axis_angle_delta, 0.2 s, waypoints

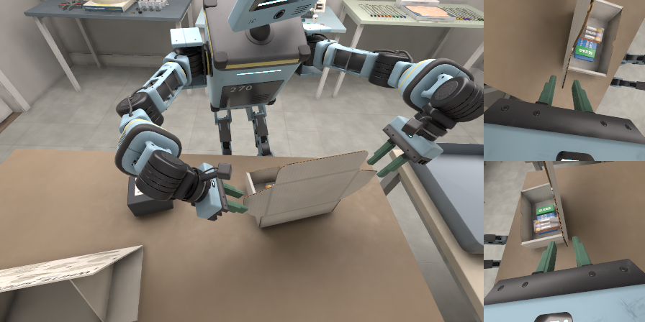R 667 -192 190, 0 71 -71, 100 0 0, 32. L 669 173 226, 0 -40 -92, -100 0 0, 31. Base. Camera 941 -268 667, -63 18 -76, 24 97 3

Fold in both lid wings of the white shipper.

right position: -0.1 1.3 -1.3; rotation: -0.47 -0.88 -0.04 0.4; gripper: 2.2
left position: -0.1 -0.8 -1.6; gripper: 2.2
base: 0.0 0.0 0.0
